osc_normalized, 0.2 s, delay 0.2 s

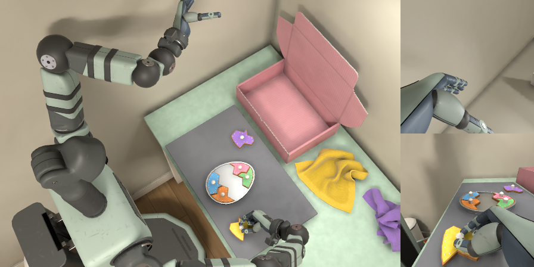R 393 -176 35, -75 20 -63, 27 96 0, 4, tips 13 26 105, 13 50 106, 5 37 60, -8 34 53. L 565 245 646, 97 -19 15, -18 -98 -6, 81, tips 13 10 103, 18 -89 104, 3 -89 105, -11 -90 102. Camera 205 -410 1473, 16 39 -91, 85 -52 -8

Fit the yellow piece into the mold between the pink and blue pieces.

[0.069, 0.059, 0.119, -0.001, 0.000, -0.177, 0.99, 0.000, 0.000, 0.000, 0.000, 0.000, 0.000, 0.000, 0.000, 0.000, 0.000, 0.000, 0.000, 0.000, 0.000, 0.000, 0.000, 0.000, 0.000, -1.00, 0.000, 0.000, 0.000, 0.000, 0.000, 0.000, 0.000, 0.000, 0.000, 0.000, 0.000, 0.000]
